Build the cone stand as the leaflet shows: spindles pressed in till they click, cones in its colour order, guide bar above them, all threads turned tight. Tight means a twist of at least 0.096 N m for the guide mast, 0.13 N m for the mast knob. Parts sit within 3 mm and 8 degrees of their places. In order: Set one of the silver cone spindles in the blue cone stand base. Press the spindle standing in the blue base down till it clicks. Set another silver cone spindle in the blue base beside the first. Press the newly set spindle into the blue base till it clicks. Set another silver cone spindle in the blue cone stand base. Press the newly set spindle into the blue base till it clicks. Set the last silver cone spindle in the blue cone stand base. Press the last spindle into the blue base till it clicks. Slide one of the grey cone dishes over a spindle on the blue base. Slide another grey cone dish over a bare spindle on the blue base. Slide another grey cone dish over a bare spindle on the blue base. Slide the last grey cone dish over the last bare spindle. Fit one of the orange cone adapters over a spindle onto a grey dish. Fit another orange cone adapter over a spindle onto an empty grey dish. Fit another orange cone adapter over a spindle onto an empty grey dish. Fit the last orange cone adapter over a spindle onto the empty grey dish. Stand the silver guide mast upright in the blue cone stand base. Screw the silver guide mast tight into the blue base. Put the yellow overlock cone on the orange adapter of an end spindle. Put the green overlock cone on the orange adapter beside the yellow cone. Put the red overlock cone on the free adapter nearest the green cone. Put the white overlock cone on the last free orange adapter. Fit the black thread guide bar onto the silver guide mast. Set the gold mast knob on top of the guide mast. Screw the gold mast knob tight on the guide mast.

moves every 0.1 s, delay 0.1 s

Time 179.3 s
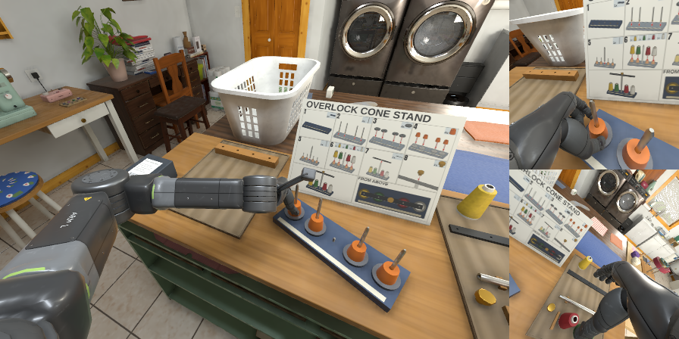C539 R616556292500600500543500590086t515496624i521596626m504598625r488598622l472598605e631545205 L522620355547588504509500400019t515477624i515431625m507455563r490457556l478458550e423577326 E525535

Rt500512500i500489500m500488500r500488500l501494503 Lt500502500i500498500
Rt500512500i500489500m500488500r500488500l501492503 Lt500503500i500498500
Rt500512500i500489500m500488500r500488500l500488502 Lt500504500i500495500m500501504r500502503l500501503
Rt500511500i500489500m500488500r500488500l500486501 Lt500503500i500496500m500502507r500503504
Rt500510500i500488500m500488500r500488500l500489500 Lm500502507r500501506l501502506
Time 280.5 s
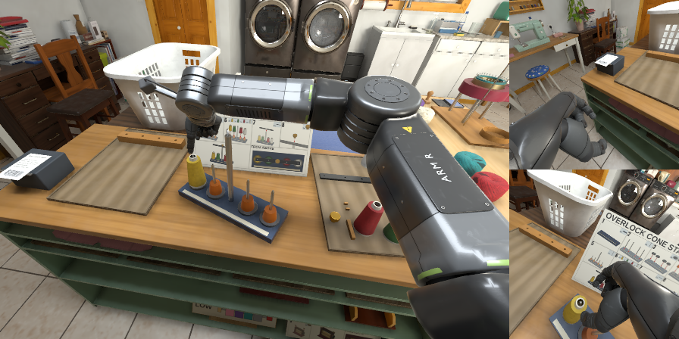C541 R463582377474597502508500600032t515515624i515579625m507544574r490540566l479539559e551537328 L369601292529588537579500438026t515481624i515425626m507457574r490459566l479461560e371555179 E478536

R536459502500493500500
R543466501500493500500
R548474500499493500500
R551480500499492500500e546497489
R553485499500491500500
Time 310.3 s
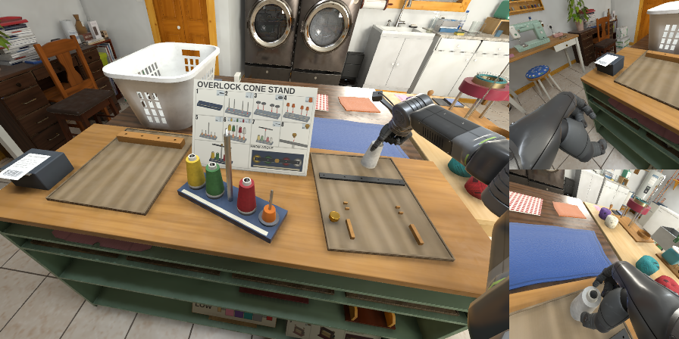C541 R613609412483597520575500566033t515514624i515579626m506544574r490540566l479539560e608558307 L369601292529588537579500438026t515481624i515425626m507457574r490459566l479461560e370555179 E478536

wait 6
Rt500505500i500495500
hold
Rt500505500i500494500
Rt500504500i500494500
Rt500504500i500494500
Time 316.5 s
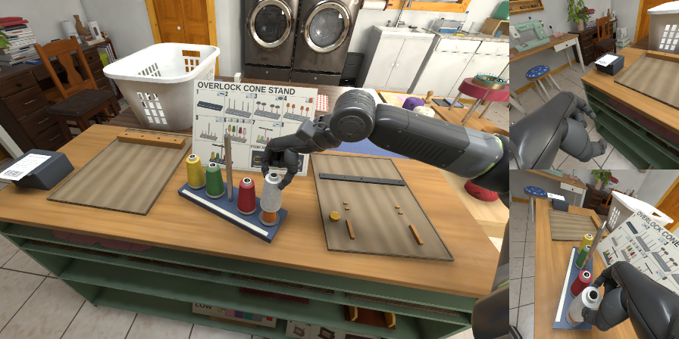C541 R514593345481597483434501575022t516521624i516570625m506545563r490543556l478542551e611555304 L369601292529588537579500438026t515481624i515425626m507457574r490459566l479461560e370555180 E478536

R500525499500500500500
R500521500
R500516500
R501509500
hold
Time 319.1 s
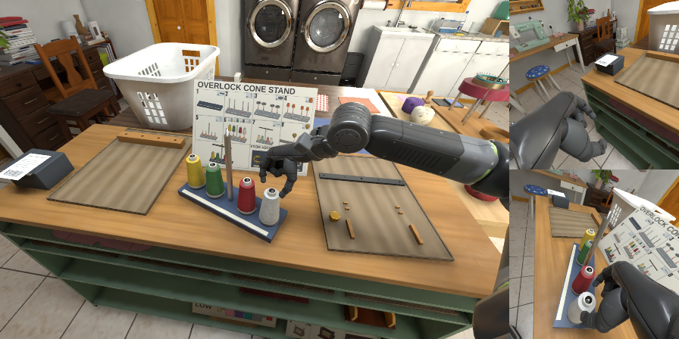C541 R514594345481597483434500575032t516515624i515579626m506543574r490540566l478539559e612555304 L369601292529588537579500438026t515481624i515425626m507457574r490459566l479461560e370555180 E478536

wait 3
Rt499497501i499504501
Rt499489502i499513501
Rt500480500i500520499
Rt500478498i500520497
Ri501513497
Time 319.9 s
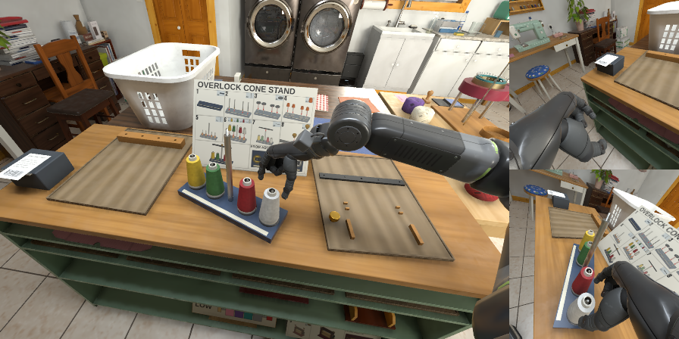C541 R514594345481597483434501575056t515499625i515597626m506543574r490540566l478539559e611555304 L369601292529588537579500438026t515481624i515425626m507457574r490459566l479461560e370555179 E478536

hold
hold
hold
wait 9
R502498500t500502501i499499500
R509492504500502500500t500510501i499494501
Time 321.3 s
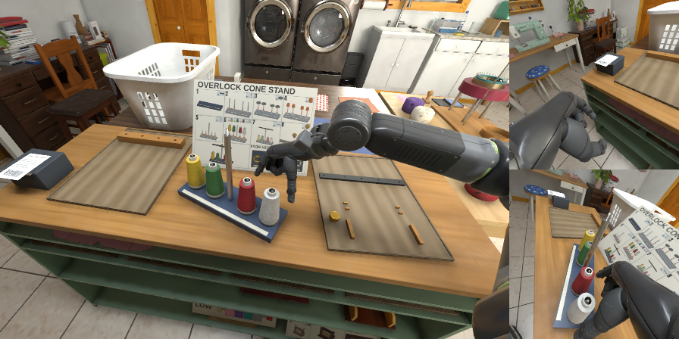C541 R514594345481597483434501575070t515488623i515603624m506543574r490540566l478539559e611555304 L369601292529588537579500438026t515481624i515425626m507457574r490459566l479461560e370555179 E478536

R519487510501504499500t501515501i500489501
R532492517502507498500t500513501i500492500
R542501522502509497500t500506499i500495498
R547508525502511497500t500502496i500493490
R548511525502512497500t500506491i500490484
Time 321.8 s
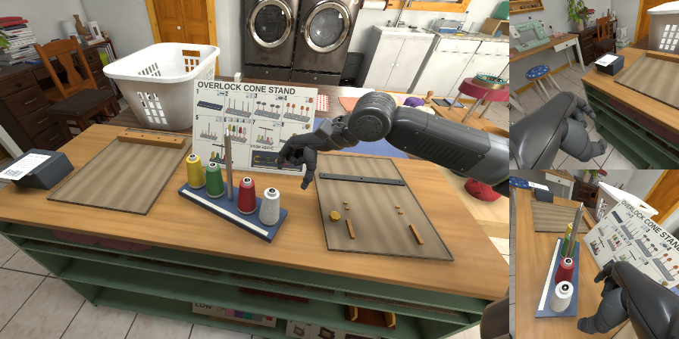C541 R531593354482598488444500583046t515504624i515587623m506543574r490540566l478539559e618555296 L369601292529588537579500438026t515481624i515425626m507457574r490459566l479461560e370555180 E478536

R547513525502513496500t500511483i501490484
R546514525502514496500t501509485i502490491
R545515525502515496500t501510491i501496497
R545516524502515495500t500503497i500496500
R545517524502515495500t500504499i500498500
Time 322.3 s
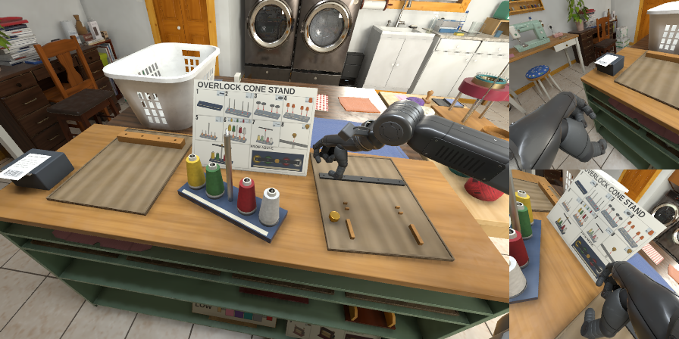C541 R555601368487599495467501595025t516519607i516574608m506543574r490540566l478539559e622555289 L369601292529588537579500438026t515481624i515425626m507457574r490459566l479461560e370555179 E478536

R545518524502515495500t500501499
R545518525502515495500t500504499i501496498m500500498r500501498l501500498
R544519524501514495500t500501500i500499500m500501500r500501500l501500500
R544520524501513495500i500498500m500500499
R543521524501513495500i499502501m500500501r500500501l500500501
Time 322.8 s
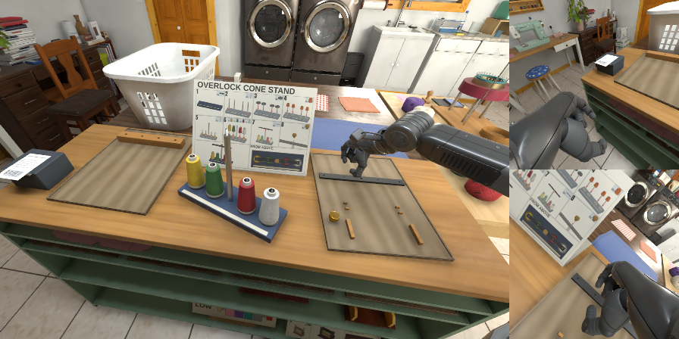C541 R579611380494600499492500600021t516521606i517571607m506544574r490541566l479539559e623556288 L368601292529588537579500438026t515481624i515425626m507457574r490459566l479461560e370555179 E478536

R540521523500512496500i500502500e496500509
R538521521500510497500
R529519517501507497500
R520518511500505498500t500501500
R510510506
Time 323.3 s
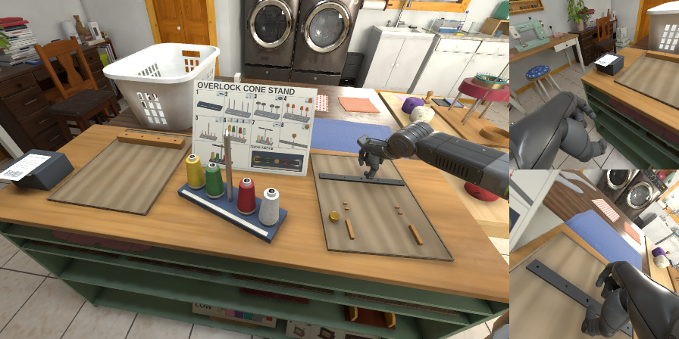C541 R595621390499600499508501600022t516521606i517572607m506544574r490541566l479539559e620557292 L368601292529588537579500438026t515481624i515425626m507457574r490459566l479461560e370555179 E478536

R503503502501501499500
hold
hold
R500499499
hold
hold
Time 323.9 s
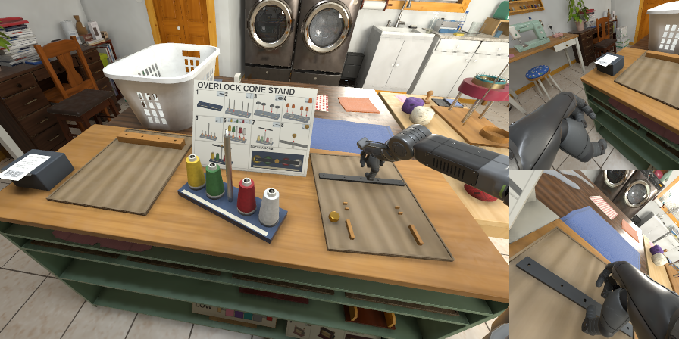C541 R597623391500600500509500600021t516522606i517572607m506544574r490541566l479539559e620558293 L368601292529588537579500438026t515481624i515425626m507457574r490459566l479461560e370555180 E478536

R499499499
hold
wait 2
R500508500
R500516500
R500520499
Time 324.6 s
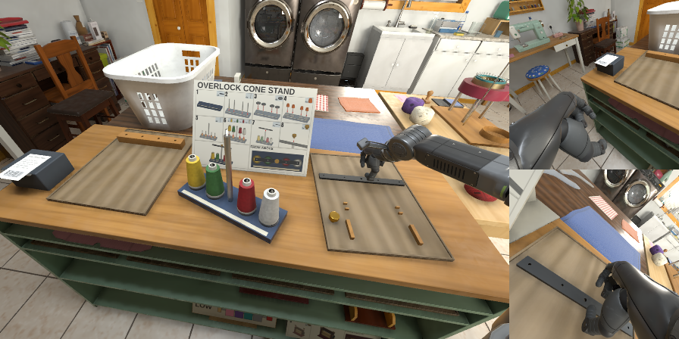C541 R597625390500600500509500600021t516522606i517572607m506544574r490541566l479539559e619559294 L368601292529588537579500438026t515481624i515425626m507457574r490459566l479461560e370555180 E478536

R500517500
R500514500
R500510500
R500506499
hold
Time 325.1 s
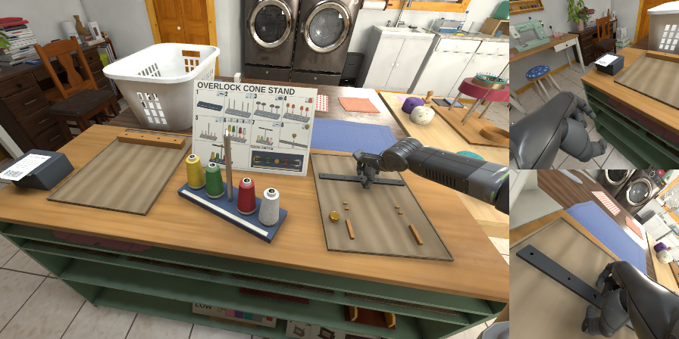C541 R597633390500600500509500600021t516522606i517572607m506544574r490541566l479539559e618560295 L368601292529588537579500438026t515481624i515425626m507457574r490459566l479461560e370555179 E478536

hold
Rt501502500i500498500
Rt501505500i500496500
Ri501496501
Ri500496501
Ri500495500
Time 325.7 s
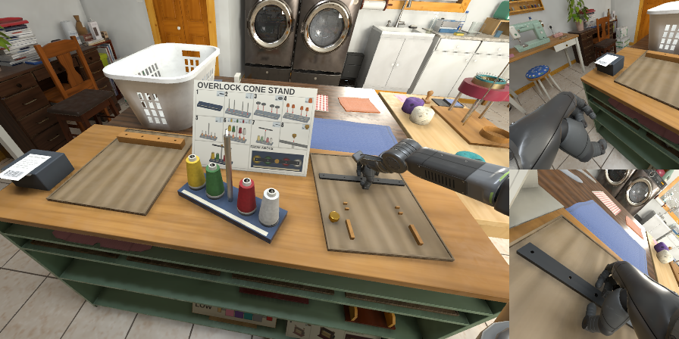C541 R597633390500600500509500600015t517526606i517569608m506544574r490541566l479539559e618560295 L368601292529588537579500438026t515481624i515425626m507457574r490459566l479461560e370555180 E478536

Rt500501500i500495500
Rt500502500i501495500
Rt500503500i500499500
Rt500500499i500499499
Rt500502498i500497498m500500498r500500498l500500499
Rt500504498i501494497m500500497r500500497l501500497
Rm500500497r500500497
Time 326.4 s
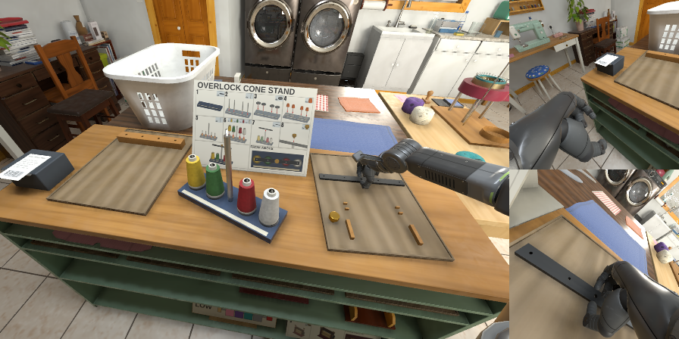C541 R597633390500600500509500600011t517528606i518564607m506544574r490541566l479539559e618560295 L368601292529588537579500438026t515481624i515425626m507457574r490459566l479461560e370555180 E478536

R499497500t501505499i501493498m500500497r500500497l501500497
R496487501m500500497r500500497
R490476502m500500497r500500497l500500498
R477468502500499500500m500500497r500500497l500500498
R465465503
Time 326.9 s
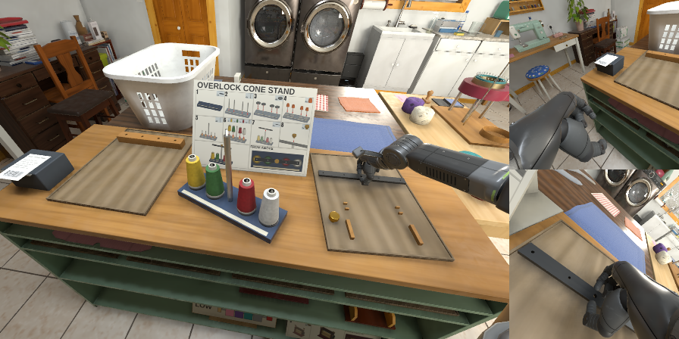C541 R595627391500600500509500600010t518529607i518563608m506544568r490540560l479539555e618559295 L368601292529588537579500438026t515481624i515425626m507457574r490459566l479461560e370555179 E478536

R458465503500499500500t499505497m500500497r500501497l500501498
R457468503499499500500
R456469502499498500500m500500497l500501498e488492516
R455469501e486492517
R455469500500499500500m500501498r499501499l500501499
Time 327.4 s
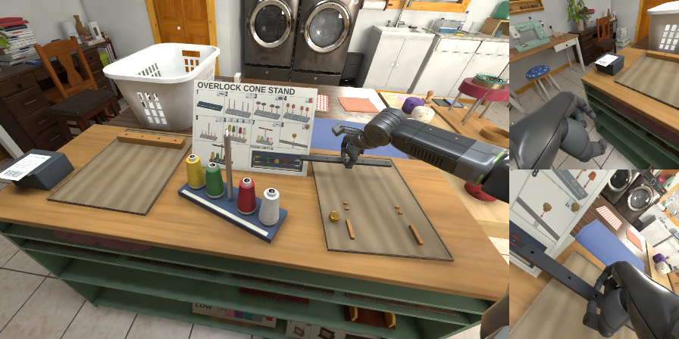C541 R573610392500600500507500600010t518529607i518564608m506544564r490541557l479540552e613556302 L369601292529588537579500438026t515481624i515425626m507457574r490459566l479461560e370555179 E478536

R455470498500498500500
R455470497500498500500
R455470496500498500500
R455471494
R455471492500498500500e479489517
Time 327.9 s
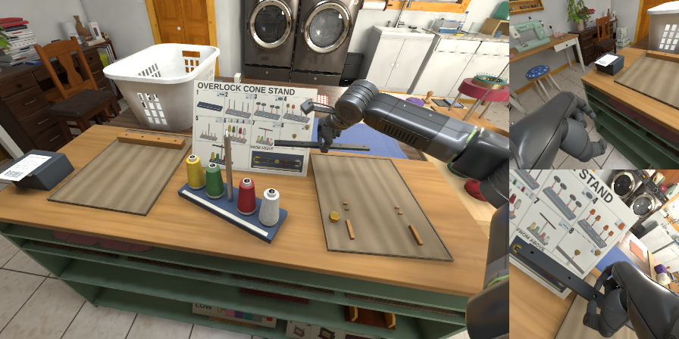C541 R550595391500600500504500600010t518529607i518564608m506545562r490542556l478541551e604553311 L368601292529588537579500438026t515481624i515425626m507457574r490459566l479461560e370555180 E478536

R456472490e478485516
R456472488500498500500
R456472487
R457473485500498500500
R457473483
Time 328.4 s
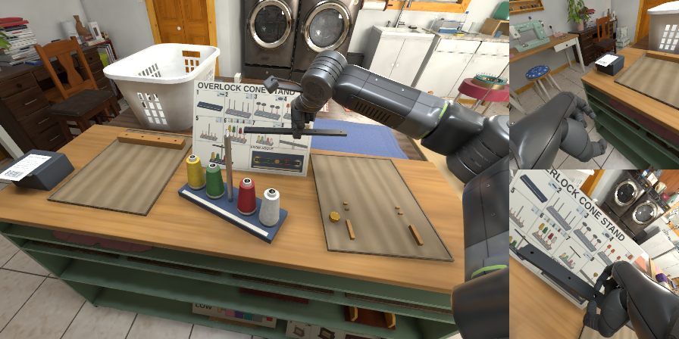C541 R526581385500600500501500600010t518529607i518564608m506545562r490542556l478541551e591547320 L368601292529588537579500438026t515481624i515425626m507457574r490459566l479461560e370555180 E478536

R458474481499498500500
R458474479e472483510
R459475478500498501500
R459476476
R459476475500499500500
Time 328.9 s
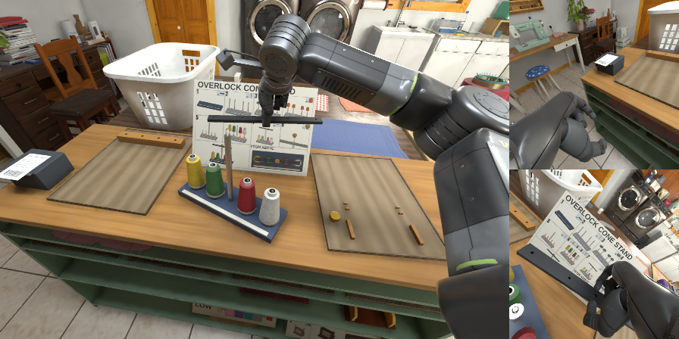C541 R504568375500600500498500600010t518529607i518564608m506545562r490542556l478541551e576539325 L369601292529588537579500438026t515481624i515425626m507457574r490459566l479461560e371555179 E478536

R460478473500499500500
R461481472500498500500e466484503
R462484471e468484501
R466488472e470487500
R473497477e477493500
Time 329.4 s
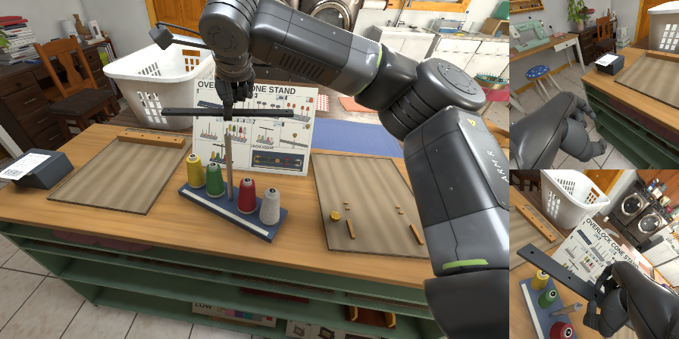C541 R483558361500600500496500600010t518529607i518564608m506545562r490542556l478541551e559531326 L369601292529588537579500438026t515481624i515425626m507457574r490459566l479461560e371555179 E478536

R483506484499499500500
R492506492
hold
hold
hold
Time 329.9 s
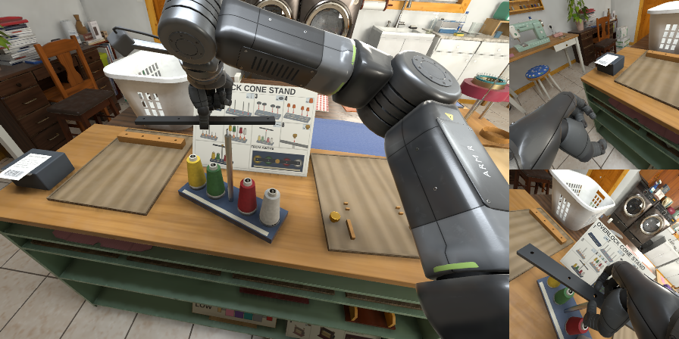C541 R476560355500600499495501600010t518529607i518564608m506545562r490542556l478541551e554531327 L369601292529588537579500438026t515481624i515425626m507457574r490459566l479461560e371555179 E478536

hold
hold
R502499500
R503499500
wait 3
B501503497
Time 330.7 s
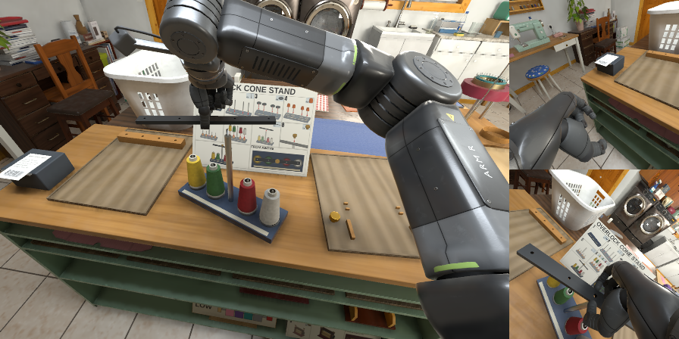C541 R477560355500600499495501600010t518529607i518564608m506545562r490542556l478541551e555531327 L369601292529588537579500438026t515481624i515425626m507457574r490459566l479461560e371555179 E478536

B503510488
B506521474
B510532460
B514542448
B517549439
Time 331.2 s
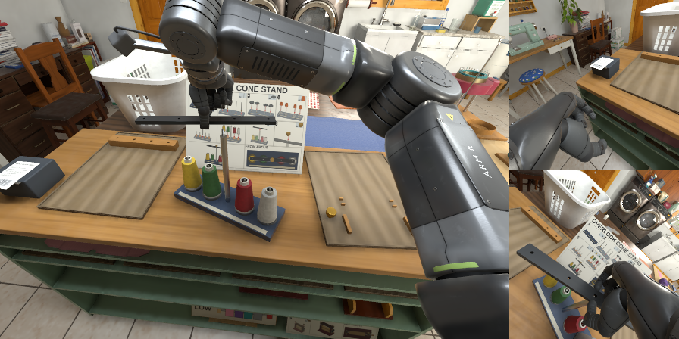C541 R476560355500600499495501600010t518529607i518564608m506545562r490542556l478541551e553531326 L368601292528588537579501438026t515481624i515425626m507457574r490459566l479461560e366555182 E478536

B519554433
B520557428
B520558427
B520556430
B518552435
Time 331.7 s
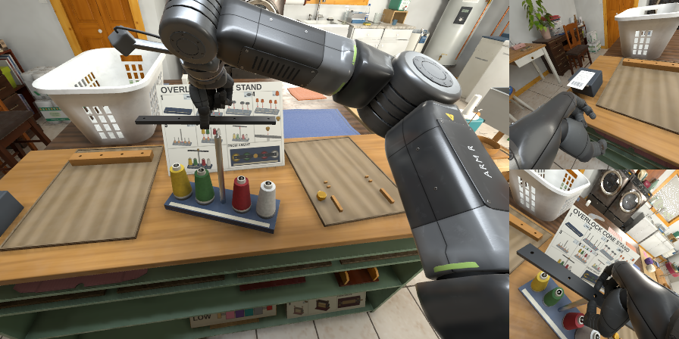C541 R476560355500600499495501600010t518529607i518564608m506545562r490542556l478541551e555531327 L369601292529588537579500438026t515481624i515425626m507457574r490459566l479461560e371555180 E478536

B515545443
B512538453
B509528466
B505517479
hold
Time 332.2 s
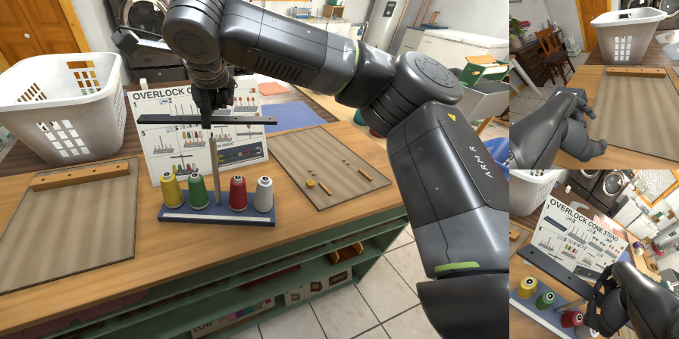C541 R477560356500600499495501600010t518529607i518564608m506545562r490542556l478541551e557531327 L370601292529588537579500438026t515481624i515425626m507457574r490459566l479461560e371555180 E478536

hold
hold
hold
R497499499501500500500
hold
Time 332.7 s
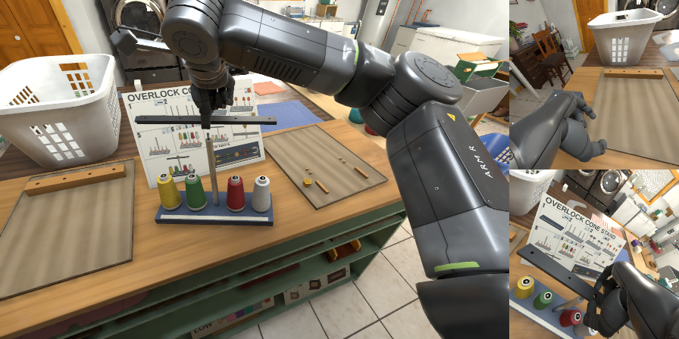C541 R476560355500600499495501600010t518529607i518564608m506545562r490542556l478541551e554531327 L369601292529588537579500438026t515481624i515425626m507457574r490459566l479461560e370555179 E478536

hold
hold
hold
hold
R501506500
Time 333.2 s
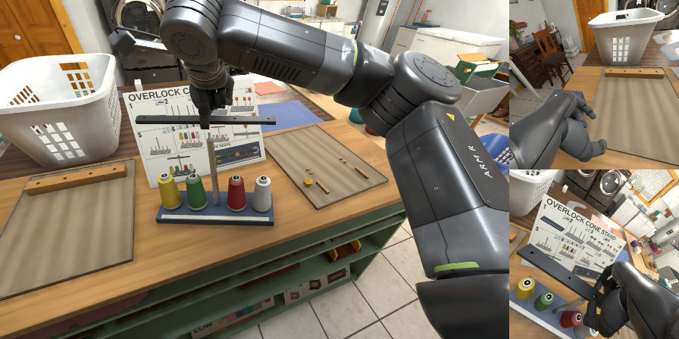C541 R476560355500600500495500600010t518529607i518564608m506545562r490542556l478541551e555531327 L369601292529588537579500438026t515481624i515425626m507457574r490459566l479461560e371555179 E478536

R501512501499499500500
R502514502
R502510501500499500500
R502506500
hold
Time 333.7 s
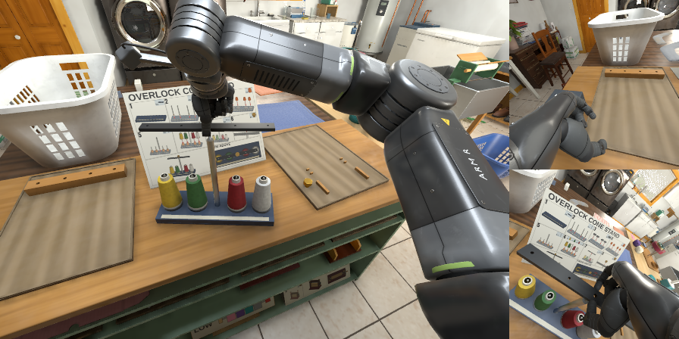C541 R476565356500600499494501600010t518529607i518564608m506545562r490542556l478541551e556534328 L369601292529588537579500438026t515481624i515425626m507457574r490459566l479461560e371555179 E478536

R501499499
hold
hold
R502501500500499500500
R501503500
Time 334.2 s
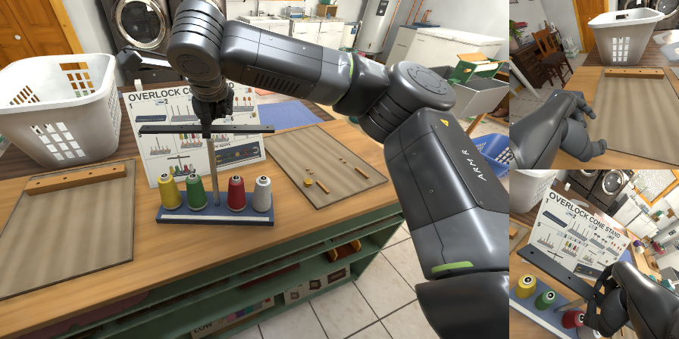C541 R476566356500600499494501600010t518529607i518564608m506545562r490542556l478541551e556534328 L369601292529588537579500438026t515481624i515425626m507457574r490459566l479461560e371555179 E478536

R501504499
R501504499
R502505499t499504498i502493496r500501499
R502505500
R502505500
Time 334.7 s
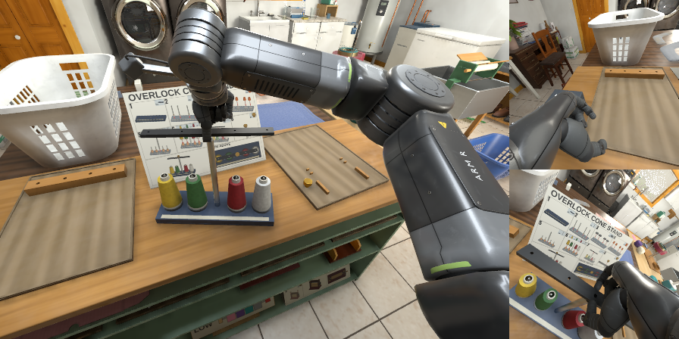C541 R476569356500600499493501600010t517529607i518564608m506545562r490542556l478541551e556536328 L369601292529588537579500438026t515481624i515425626m507457574r490459566l479461560e371555180 E478536

R501505499
R501505499
R501504499
hold
hold
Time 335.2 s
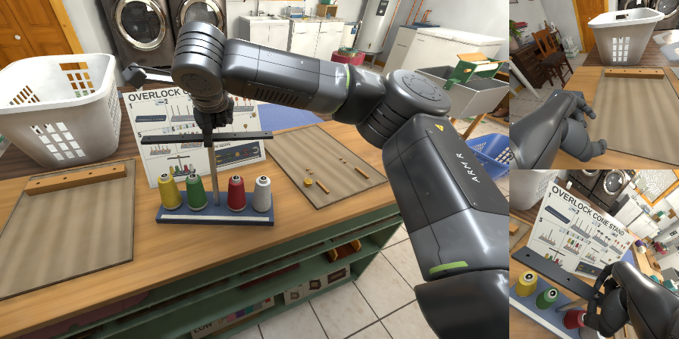C541 R476571356500600499493501600010t517529607i519564608m506545562r490543556l478541551e557537328 L369601292529588537579500438026t515481624i515425626m507457574r490459566l479461560e371555179 E478536

hold
R502498500t500502499i500496498
R502495500t500499500i500499500
R501486500i500501500
R501478499t499498500i500502500
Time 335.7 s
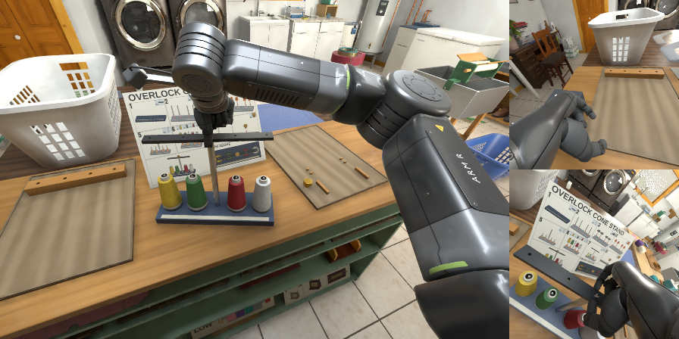C541 R477570356500600499493501600011t517528607i518564608m506545562r490543556l478541551e556537328 L369601292529588537579500438026t515481624i515425626m507457574r490459566l479461560e371555179 E478536

R501483499t500498500i500503500
R501493499t500495500i500505500m500499503r500499502l500499502
Rt500495500i499506500m500499507r500498506l501497503
Rm500498507r500498506l501498505
Rm500500506r500500502
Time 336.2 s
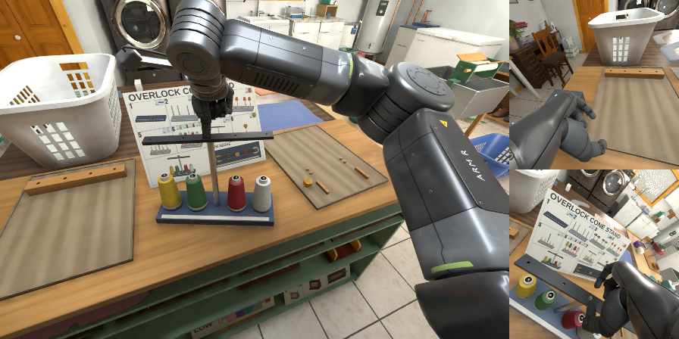C541 R476565356500600499493501600020t517523607i518571608m506543567r490541560l479539554e556535328 L369601292529588537579500438026t515481624i515425626m507457574r490459566l479461560e371555180 E478536

Rm500500505r500499503
Rr500499503l500500502
Ri499500500m500500502r500500502
Rt500498504i498504505r500501501
Rt501490513i498514514l500500501
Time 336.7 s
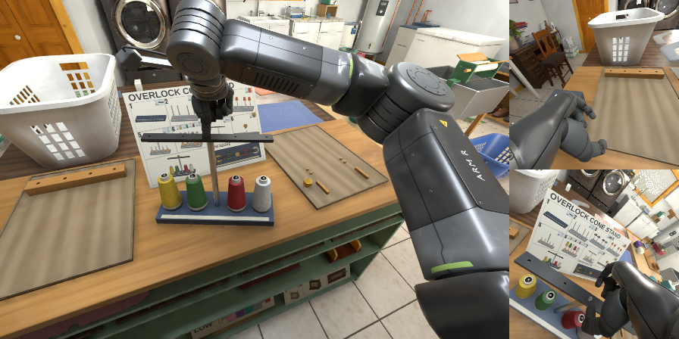C541 R476565356500600499493501600021t517522607i517572609m506543573r490540564l478539558e556535328 L369601292529588537579500438026t515481624i515425626m507457574r490459566l479461560e371555180 E478536

Rt502478516i498525515r500501501l500500501
Rt498471511i500527508m500500501r500500502l501500502
Rt499478503i501516501
Rt498489499i501506499
Rt499496499
